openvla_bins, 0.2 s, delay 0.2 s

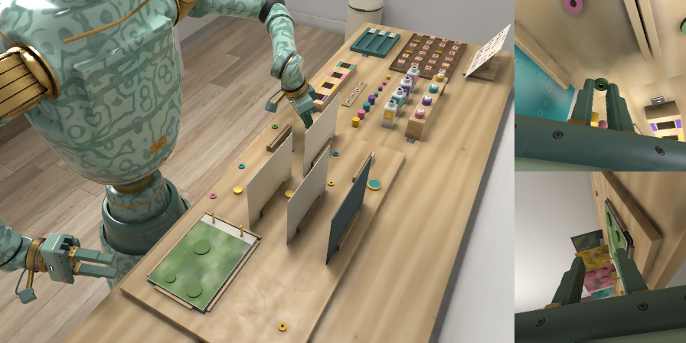R -305 194 871, 99 17 2, -13 71 69, 40. L 149 -141 1230, 35 60 71, -30 -65 70, 17. Base. Camera 813, -3 -73 -69

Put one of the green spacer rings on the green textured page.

128 128 128 128 128 128 94 107 138 100 127 117 117 31 128 128 128
